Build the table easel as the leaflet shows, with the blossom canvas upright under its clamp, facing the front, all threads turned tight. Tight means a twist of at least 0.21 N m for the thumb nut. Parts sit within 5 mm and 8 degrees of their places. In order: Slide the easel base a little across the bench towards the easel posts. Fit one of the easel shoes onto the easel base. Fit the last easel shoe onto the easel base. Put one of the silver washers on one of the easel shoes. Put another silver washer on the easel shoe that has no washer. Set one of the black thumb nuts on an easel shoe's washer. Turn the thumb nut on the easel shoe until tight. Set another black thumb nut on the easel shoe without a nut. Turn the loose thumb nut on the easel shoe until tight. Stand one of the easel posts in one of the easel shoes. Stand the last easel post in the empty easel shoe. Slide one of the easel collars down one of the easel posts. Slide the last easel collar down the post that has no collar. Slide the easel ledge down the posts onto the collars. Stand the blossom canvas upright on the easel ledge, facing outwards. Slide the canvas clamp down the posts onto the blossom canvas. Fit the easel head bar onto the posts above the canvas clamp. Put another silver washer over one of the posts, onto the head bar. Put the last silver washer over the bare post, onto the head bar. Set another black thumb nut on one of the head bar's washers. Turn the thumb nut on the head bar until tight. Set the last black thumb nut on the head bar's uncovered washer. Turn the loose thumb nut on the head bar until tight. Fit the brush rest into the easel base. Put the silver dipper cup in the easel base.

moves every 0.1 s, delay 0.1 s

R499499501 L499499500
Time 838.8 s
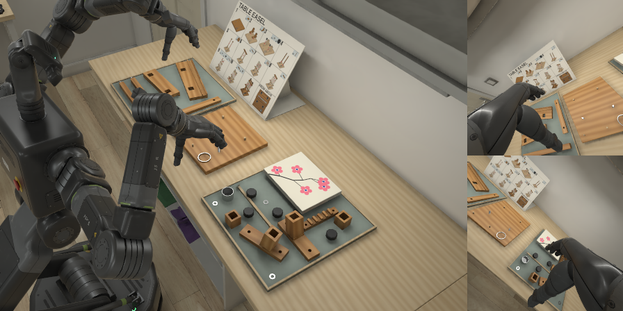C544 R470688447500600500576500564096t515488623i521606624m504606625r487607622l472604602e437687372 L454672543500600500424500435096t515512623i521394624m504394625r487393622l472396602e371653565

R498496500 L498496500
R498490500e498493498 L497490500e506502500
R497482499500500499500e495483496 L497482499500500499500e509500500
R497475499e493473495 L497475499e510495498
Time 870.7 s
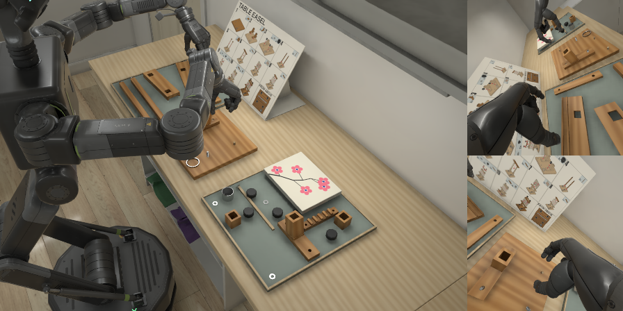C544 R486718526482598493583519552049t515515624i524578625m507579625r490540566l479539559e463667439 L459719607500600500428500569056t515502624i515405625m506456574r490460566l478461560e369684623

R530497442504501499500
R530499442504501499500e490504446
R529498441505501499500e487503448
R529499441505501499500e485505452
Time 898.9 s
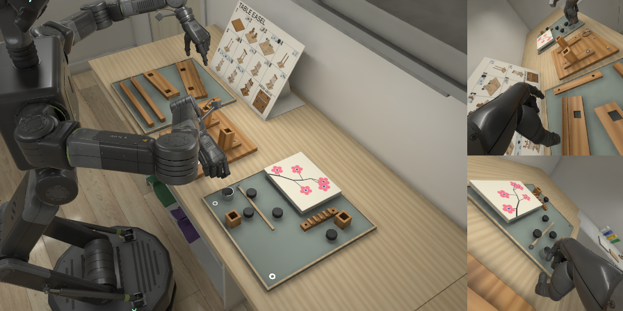C544 R481739474500600500565500424015t518527606i517568607m506544574r490540566l478539559e461668418 L459719607500600500428500569056t515502624i515405625m506456574r490460566l478461560e369684623

R526497443499519500500e488498466
R526498442499519500500e487497468
R527498442500519500500e487497471
R527499443500518500500
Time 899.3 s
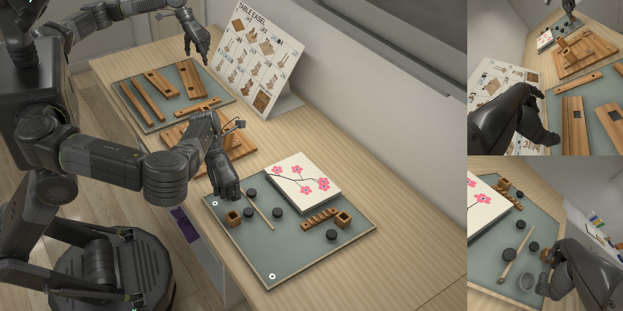C544 R491739452499600500544500410015t518527606i517568607m506544574r490540566l478539559e456668404 L459719607500600500428500569056t515502624i515405625m506456574r490460566l478461560e368684623

R526499443500516499500
R526499443500515499500
R526499442500513499500
R526500443500512500500e491498486
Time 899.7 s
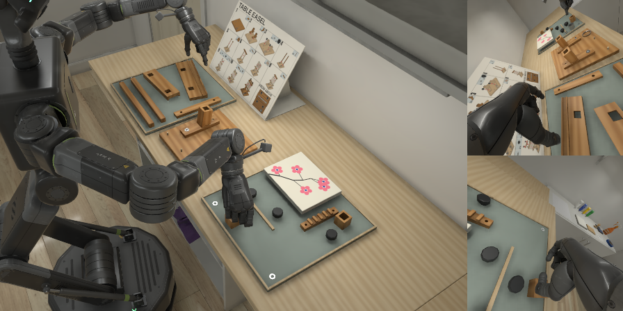C544 R501739431499600500523500403015t518527606i517568607m506544574r490540566l478539559e451668394 L459719607500600500428500569056t515502624i515405625m506456574r490460566l478461560e369684623

R526501443499510500500
R526502444499510499500
R522503451500508499500
R519504459500506499500
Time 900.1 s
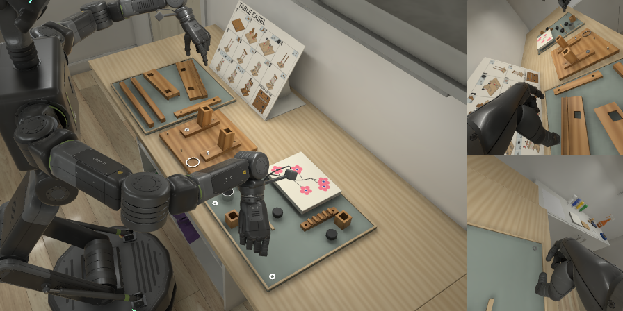C544 R511739409499600500509500400015t518527606i517568607m506544574r490540566l478539559e448668390 L459719607500600500428500569056t515502624i515405625m506456574r490460566l478461560e369684623

R513506471500504500500
R508507480499503500500
R504505490
hold
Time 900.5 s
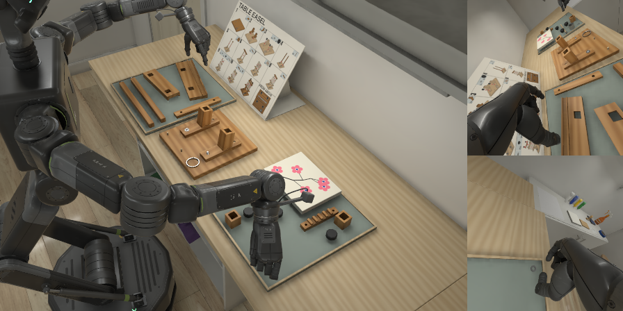C544 R517742396499600500502500400015t518527606i517568607m506544574r490540566l478539559e448670390 L460719607500600500428500569056t515502624i515405625m506456574r490460566l478461560e369684623

hold
hold
hold
hold
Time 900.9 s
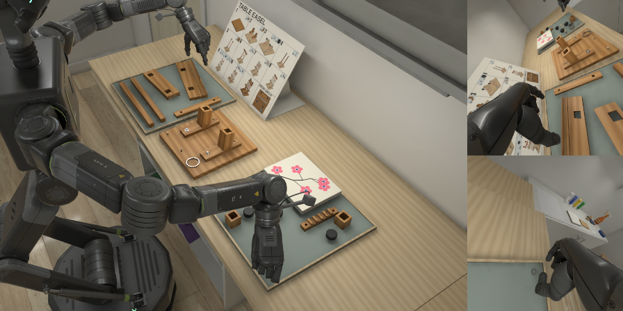C544 R517742395499600500502500400015t518527606i517568607m506544574r490540566l478539559e448671390 L459719607500600500428500569056t515502624i515405625m506456574r490460566l478461560e369684623

hold
R499499501
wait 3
R499498501501500500500t499496500i499503500
R499498503502500500500t499490501i499509500
R499497505503500499500t497487506i498514506
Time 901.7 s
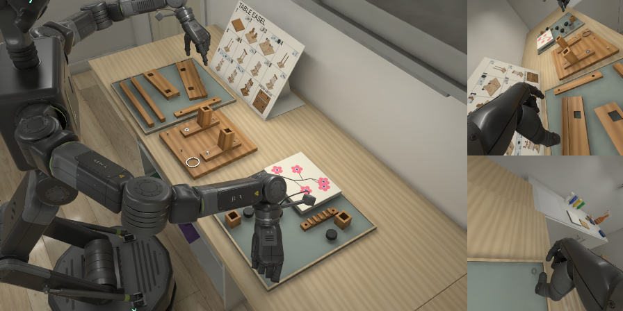C544 R517742396499600500502500400016t517526606i517569608m506544574r490540566l478539559e448671390 L459719607500600500428500569056t515502624i515405625m506456574r490460566l478461560e369684623

R499497507504500499500t497485512i498516514
R499496509504500500500t499485515i499516516
R499496511505500500500t503488511
R500496512505500500500t501493505
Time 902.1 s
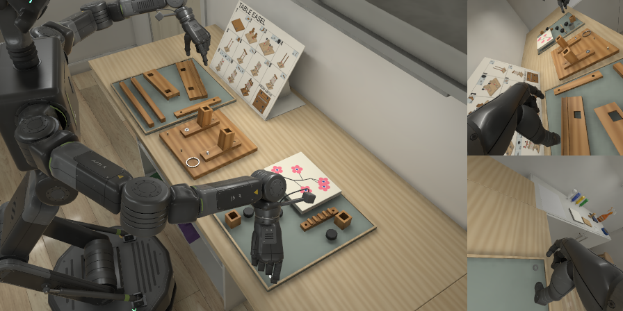C544 R517742398500600504502504400044t515508619i514589622m506544574r490540566l478539559e448671389 L459719607500600500428500569056t515502624i515405625m506456574r490460566l478461560e369684623

R500496512506500500500
R500496513506500500500t500499500
R499497512506500500500t500499500
R499500510505500500500t499499500
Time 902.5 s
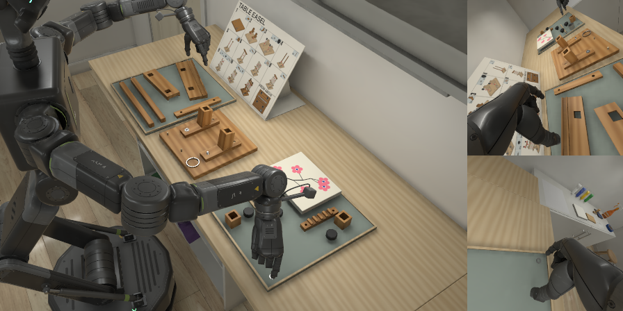C544 R518740403500599512502512401053t516501624i515593625m506544574r490540566l478539559e448670390 L459719607500600500428500569056t515502624i515405625m506456574r490460566l478461560e369684623

R499504508504500500500
R500506505503500500500
R499507502
R499506500
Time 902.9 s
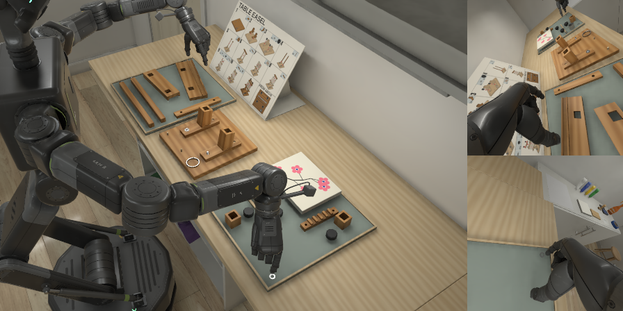C544 R518742407500599517502517401054t515500624i515593625m506544574r490540566l478539559e448671390 L459719607500600500428500569056t515502624i515405625m506456574r490460566l478461560e369684623

R499505500
hold
hold
hold
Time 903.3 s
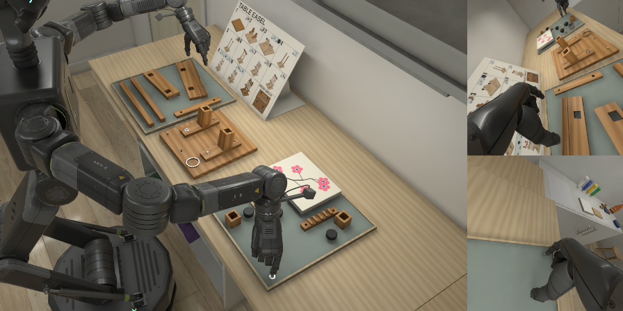C544 R518744407500598518502518402054t515500624i515593625m506544574r490540566l478539559e448672390 L459719607500600500428500569056t515502624i515405625m506456574r490460566l478461560e369684623

hold
R499501500
R499503499
R499504499
R499504499
R499504500
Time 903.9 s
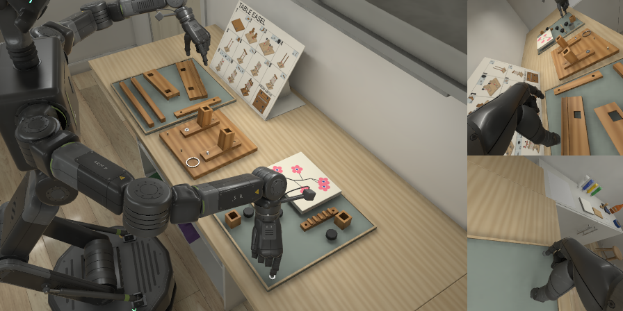C544 R518745407500598518502518402054t515500624i515593625m506544574r490540566l478539559e449673390 L459719607500600500428500569056t515502624i515405625m506456574r490460566l478461560e369684623

R499504500
R499503500
R499499500
Ri500501500
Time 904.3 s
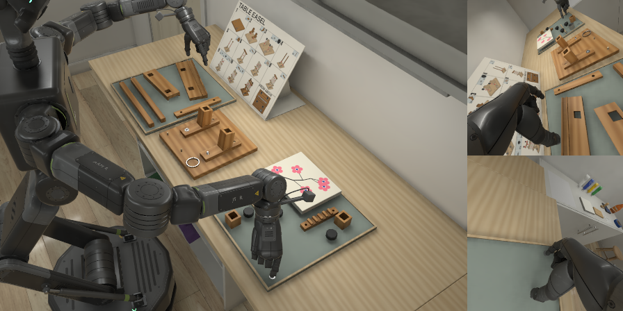C544 R518747407500598517502517402054t515500624i515593625m506544574r490540566l478539559e449673391 L459719607500600500428500569056t515502624i515405625m506456574r490460566l478461560e369684623

hold
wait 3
Ri501500500
R498499502
R496500505
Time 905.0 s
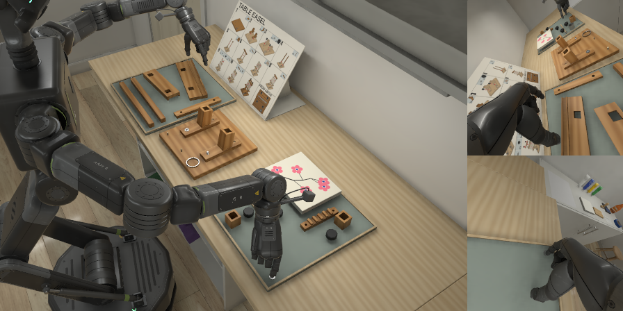C544 R518747407500598518502518402054t515500624i515593625m506544574r490540566l478539559e449673391 L459719607500600500428500569056t515502624i515405625m506456574r490460566l478461560e369684623

R495500508
R495501509
R495501509
R495500509i499498500
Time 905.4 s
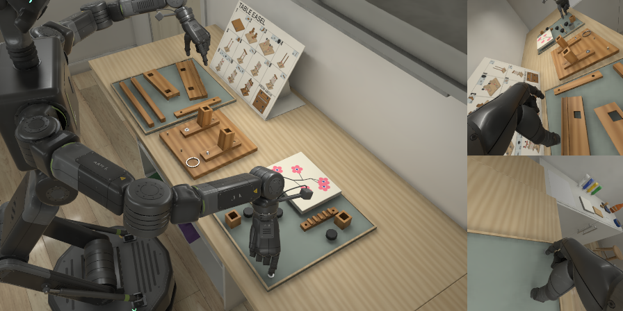C544 R517747409500598517502517402054t515500624i516594625m506544574r490540566l478539559e449673391 L459719607500600500428500569056t515502624i515405625m506456574r490460566l478461560e369684623

R494500510
R495501509i499496500
R496501507i499496501
Ri500499500
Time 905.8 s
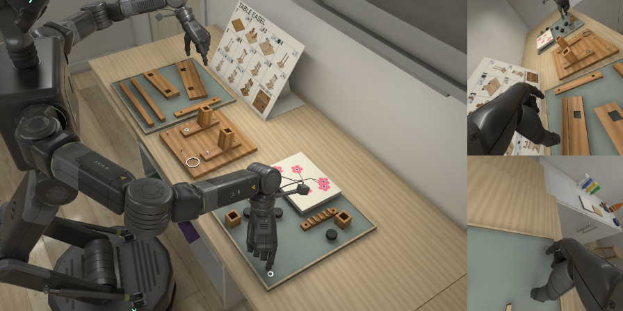C544 R515747413500599517502517401054t515500624i515594625m506544574r490540566l478539559e449674391 L460719607500600500428500569056t515502624i515405625m506456574r490460566l478461560e369684623

hold
hold
Ri500497501
R499497500
R499490500
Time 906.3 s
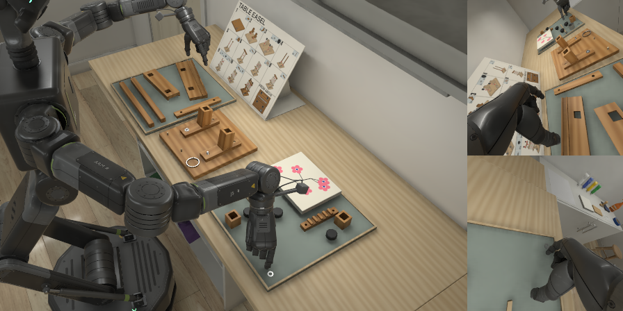C544 R515747414500599517502517402054t515500624i515594625m506544574r490540566l478539559e449674391 L459719607500600500428500569056t515502624i515405625m506456574r490460566l478461560e369684623

R499483500
R499479499i500501500
R499482499
R499488499
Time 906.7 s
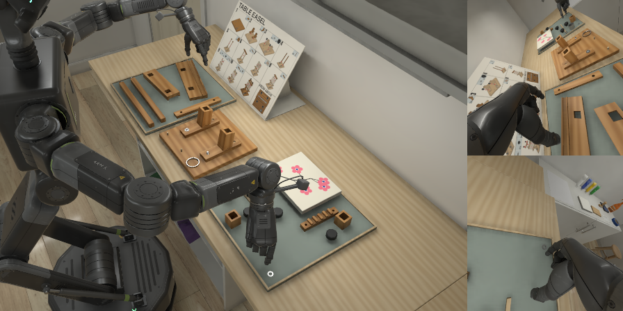C544 R515743414500598518502518402053t515500624i515591626m506544574r490540566l478539559e449672390 L460719607500600500428500569056t515502624i515405625m506456574r490460566l478461560e369684623

hold
hold
hold
R501499491498503500500t500504500i500498500
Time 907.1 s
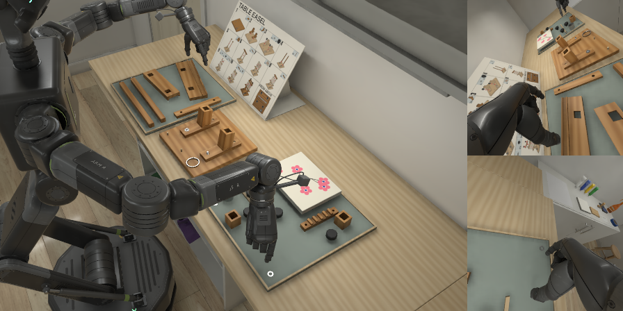C544 R515740414500598518502518402053t515500624i515593626m506544574r490540566l478539559e448671390 L459719607500600500428500569056t515502624i515405625m506456574r490460566l478461560e369684623

R502500482495507500500t500508495i500493492
R502500476493511500500t500512488i500490488
R502499477491513501500t501512483i501489483
R502500478491513501500t501509487i501490489
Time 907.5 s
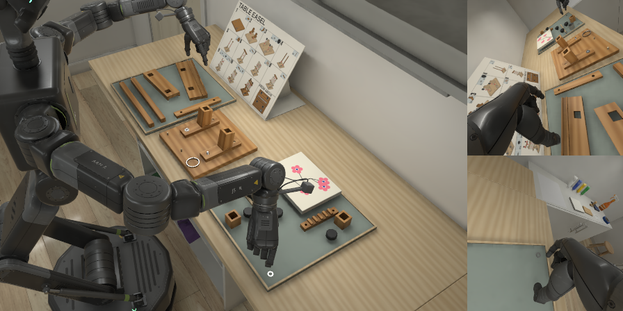C544 R516740407501599511492512401037t515511616i515582616m506544574r490540566l478539559e449672391 L459719607500600500428500569056t515502624i515405625m506456574r490460566l478461560e369684623

R502501479491512501500t501511493i502490494
R501505482493510500500t501510498i501491499
R501506488496507500500t501504500i501495500
R500505493i500496500
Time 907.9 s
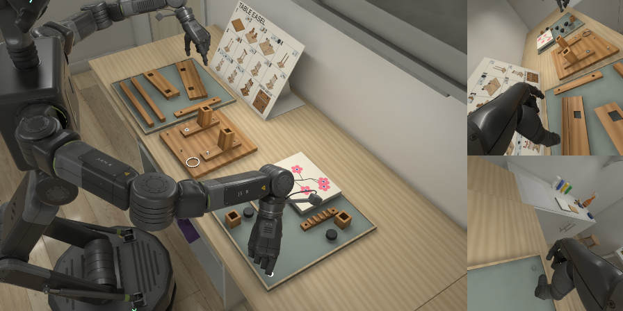C544 R517741400501600501477501403018t517524606i517570608m506544574r490540566l478539559e451673394 L460719607500600500428500569056t515502624i515405625m506456574r490460566l478461560e369684623

R499502497499501500500t500499500e502498503
Rt500501500i500498500
Rt500504500
Rt500502499i500498499r500500499
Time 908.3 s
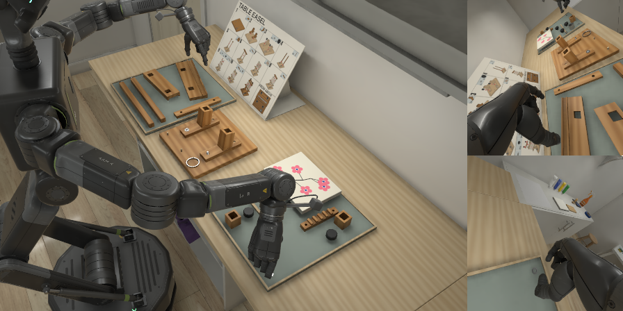C544 R517742398500600500475500403017t517524607i517567608m506544574r490540566l478539559e452673395 L459719607500600500428500569056t515502624i515405625m506456574r490460566l478461560e369684623

R499504501t500501500i500499500r500501500
R499515501t500501499i500497499m500500499r500501499
R499523501t500501500i500501500m500500501r500500501
R499525500i500501500m500500501r500499500
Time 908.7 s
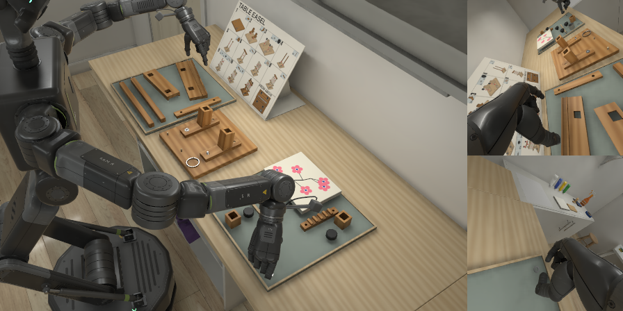C544 R517746399500600500476500403013t517526606i518565607m506544573r490541566l478539559e452674396 L459719607500600500428500569056t515502624i515405625m506456574r490460566l478461560e369684623

R499519500501500500500
R499514500
R499508500r500501500
R499503500
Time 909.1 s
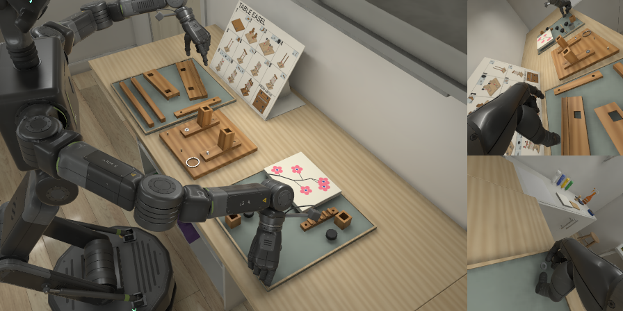C544 R517753399500600501476501403013t517527606i517567607m506544575r490540566l478539559e453678398 L460719607500600500428500569056t515502624i515405625m506456574r490460566l478461560e369684623

hold
hold
Rt500502500i500498500
Rt500505500i500496500
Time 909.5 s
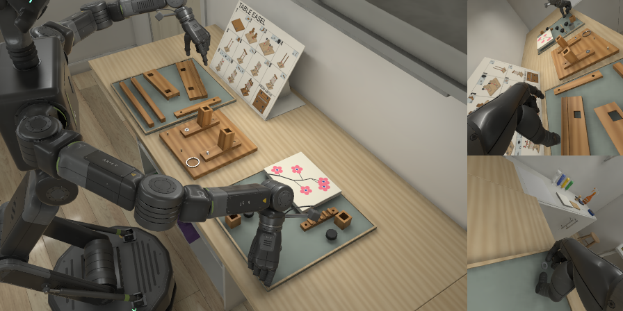C544 R517753399500600500476500403013t517527606i518567607m506544575r490541566l478539559e453679398 L459719607500600500428500569056t515502624i515405625m506456574r490460566l478461560e369684623

hold
Ri500496500
Ri500496501
Rt500501500i500496501
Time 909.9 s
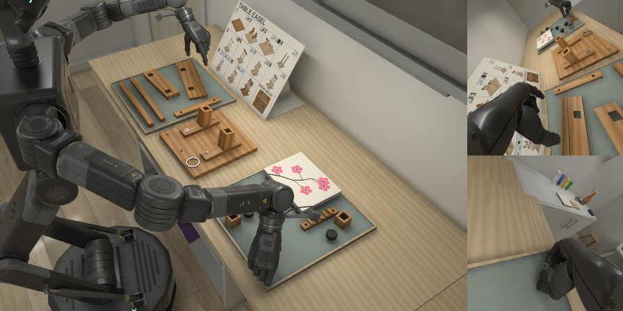C544 R517754399500600500476500403007t517532606i518563607m506544575r490541566l478539559e453679398 L459719607500600500428500569056t515502624i515405625m506456574r490460566l478461560e369684623

Rt500502500i500495500
Rt501503500i501495500
Rt501503500i501495500
Rt500499500i500499500
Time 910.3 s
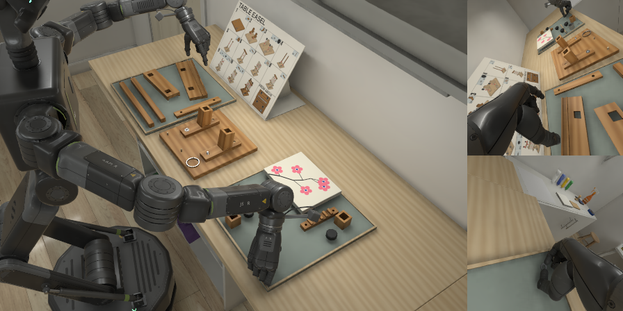C544 R516753399500600500475500403003t517534607i518559608m506544575r490541566l478539559e453679398 L459719607500600500428500569056t515502624i515405625m506456574r490460566l478461560e369684623

Rt500501498i500497498m500500499r500500499
Rt500503498i500496498m500500497r500500497l501500497
hold
Rm500500497r500500497
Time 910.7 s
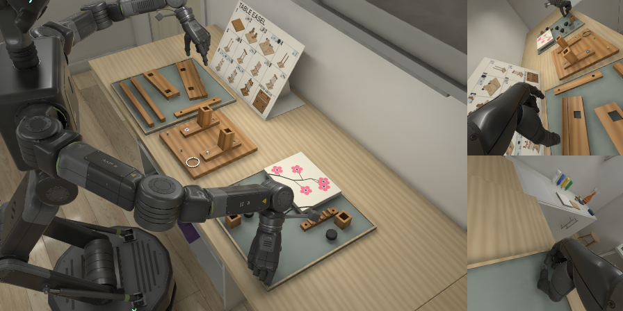C544 R517753399500600500475500403003t517533606i518558608m506544573r490541565l479539559e453679398 L460719607500600500428500569056t515502624i515405625m506456574r490460566l478461560e369684623

Ri501496498m500500497r500500497l500500498
Rm500500497l500500498
Rm500500497r500500497l500501498
hold
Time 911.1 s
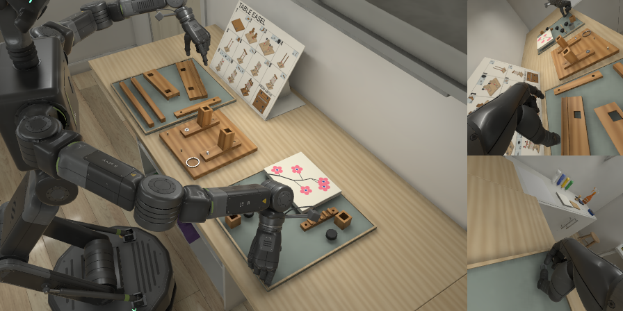C544 R517753399500600500475500403003t517533606i519559608m506544569r490540561l479540555e453679398 L459719607500600500428500569056t515502624i515405625m506456574r490460566l478461560e369684623

R500497500m500500497r500501498l500501498
R500492500
R499488500
R499485499t501504498m500501498r499501499
R497486502500499500500
